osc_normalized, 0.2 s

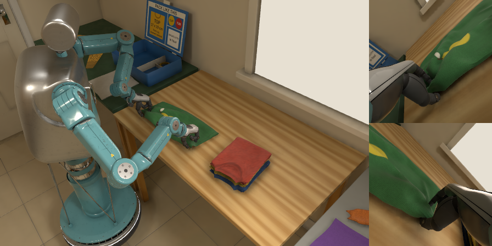R 524 -241 16, 6 2 -100, 95 31 6, 22, tips 15 21 124, 16 72 125, 6 44 68. L 388 77 16, 0 0 -100, -94 -35 0, 16, tips 15 -25 124, 15 -69 125, 6 -43 74. Base. Camera 196 -1210 989, 23 73 -64, 93 -35 -7

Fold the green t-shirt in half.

[0.000, 0.000, 0.000, 0.000, 0.000, 0.000, 0.39, 0.000, -0.023, 0.000, 0.000, 0.018, 0.000, -0.002, 0.000, 0.015, 0.000, 0.000, 0.000, 0.000, 0.000, 0.000, 0.64, 0.000, 0.000, 0.000, 0.000, 0.000, 0.000, 0.000, 0.000, 0.000, 0.000, 0.000, 0.000]
